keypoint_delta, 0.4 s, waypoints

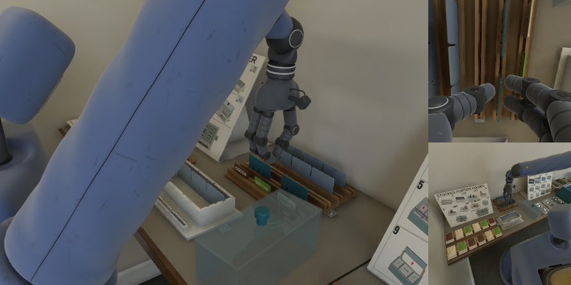R 130 430 841, -5 100 -1, -83 -5 -55, 11, tips 0 -18 177, 15 16 178, -15 16 178. Base. Camera 518, 0 44 90, 100 1 0

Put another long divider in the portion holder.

R576501519508499503508501503t500500500i500500500m500500500
